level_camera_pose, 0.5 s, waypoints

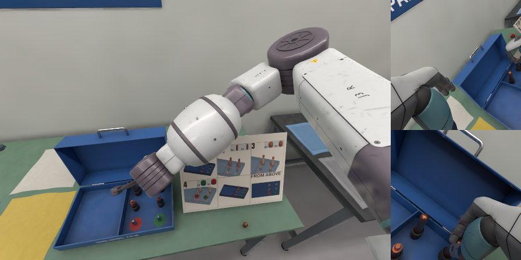R -161 546 311, -1 100 2, -28 -3 96, 3, tips 21 45 152, 29 63 153, 4 75 154. L -553 292 196, -1 100 1, -28 1 -96, 119, tips 22 14 152, 30 -130 154, 6 -130 154. Base. Head -10 42. Camera 649, 0 67 74, 100 0 0
R460636328499600502472497596003t500500500i500500500m500500500 L362573299499600501472501404119t500500500i500500500m500500500 B500500500 E500500

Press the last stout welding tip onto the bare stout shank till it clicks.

R460638328499600502472498596000t500521492i500496498m502482492
